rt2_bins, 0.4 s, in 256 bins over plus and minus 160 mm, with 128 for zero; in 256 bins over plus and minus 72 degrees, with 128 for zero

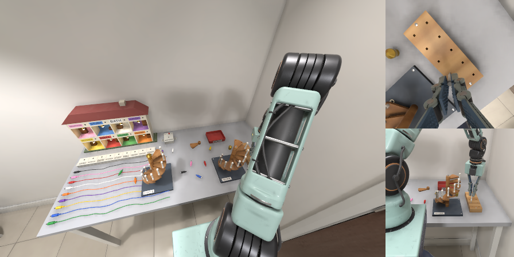R 398 -340 99, 3 -2 -100, -45 -89 0, 8. Base. Camera 2 118 729, 73 -15 -67, -21 -98 0

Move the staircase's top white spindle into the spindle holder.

0 128 128 122 128 128 128 255 128 128 128
